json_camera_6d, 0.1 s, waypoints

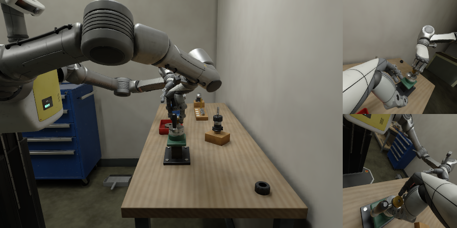R 18 16 852, 4 96 28, -59 -21 78, 22, tips 14 24 134, 16 77 135, 7 47 71, -11 44 64. L -11 -62 1020, -39 76 -52, -87 -11 48, 47, tips 13 -19 134, 26 -82 135, 6 -83 135, -11 -43 71. Camera 413, -3 -96 -28
{"right": {"position": [0.018, 0.016, 0.852], "rotation": [-0.810, 0.194, -0.554, -0.586, -0.210, 0.783], "gripper": 0.022, "thumb": [0.014, 0.024, 0.134], "index": [0.016, 0.077, 0.135], "middle": [0.007, 0.047, 0.071], "ring": [-0.011, 0.044, 0.064]}, "left": {"position": [-0.011, -0.062, 1.020], "rotation": [-0.306, -0.637, -0.708, -0.870, -0.114, 0.479], "gripper": 0.047, "thumb": [0.013, -0.019, 0.134], "index": [0.026, -0.082, 0.135], "middle": [0.006, -0.083, 0.135], "ring": [-0.011, -0.043, 0.071]}}

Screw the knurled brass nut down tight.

{"right": {"position": [0.018, 0.016, 0.853], "rotation": [-0.440, 0.261, -0.859, -0.897, -0.096, 0.431], "gripper": 0.023, "thumb": [0.014, 0.023, 0.133], "index": [0.016, 0.078, 0.135], "middle": [0.006, 0.047, 0.078], "ring": [-0.011, 0.043, 0.070]}, "left": {"position": [-0.011, -0.062, 1.020], "rotation": [-0.308, -0.635, -0.708, -0.872, -0.110, 0.477], "gripper": 0.047, "thumb": [0.014, -0.020, 0.134], "index": [0.025, -0.082, 0.135], "middle": [0.006, -0.083, 0.135], "ring": [-0.011, -0.043, 0.071]}}
